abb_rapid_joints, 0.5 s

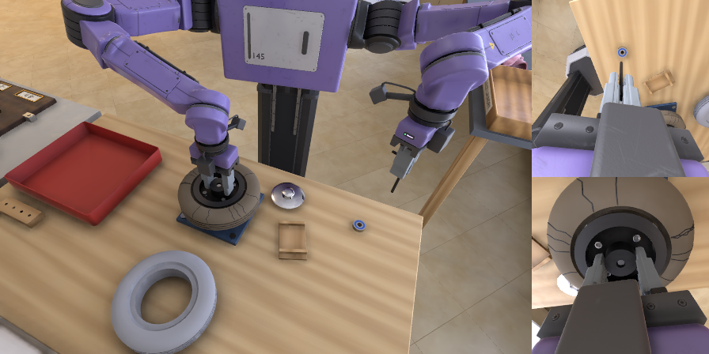R joints 102 32 70 106 -58 -88 109, 457 -80 95, 0 0 -100, -20 -98 0, 43. L joints 137 67 52 116 -38 -108 132, 441 300 226, 0 0 -100, 82 -57 0, 8. Torso joints 713. Base. Camera 898 123 637, -67 -13 -73, -22 98 2
T_ROB_R: MoveAbsJ [101.7,32.2,70.1,106.2,-58.1,-88.4,108.8], vmax, fine, tool0;
T_ROB_R: g_MoveTo 43.3;
T_ROB_L: MoveAbsJ [137.0,67.2,51.9,115.6,-37.9,-107.7,132.0], vmax, fine, tool0;
T_ROB_L: g_MoveTo 8.1;
Set_torso [713.4];
Set_base [0.0,0.0,0.0];

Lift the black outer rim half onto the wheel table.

T_ROB_R: MoveAbsJ [103.0,32.3,70.2,106.4,-56.6,-89.1,109.0], vmax, fine, tool0;
T_ROB_R: g_MoveTo 33.5;
T_ROB_L: MoveAbsJ [137.0,67.2,51.9,115.7,-37.9,-107.7,132.1], vmax, fine, tool0;
T_ROB_L: g_MoveTo 0.0;
Set_base [-0.1,0.0,0.0];
